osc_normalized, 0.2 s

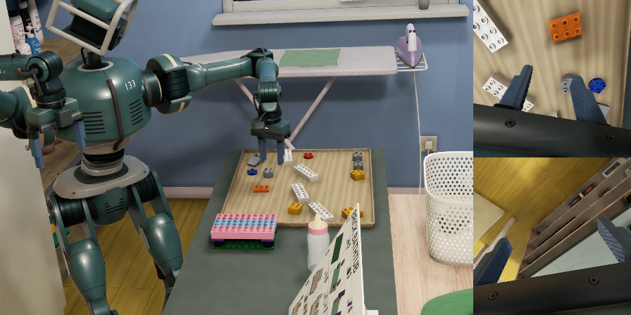R 433 -250 326, 1 0 -100, -35 94 0, 110. L 322 396 90, -1 -1 -100, -91 -42 1, 49. Base. Camera 1961 -648 945, -80 45 -40, 52 85 -7

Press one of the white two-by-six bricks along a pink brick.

[0.000, 0.000, 0.000, 0.000, 0.000, 0.000, -1.00, -0.235, 0.246, -0.017, -0.006, -0.009, 0.292, 0.10, 0.000, 0.000, 0.000]
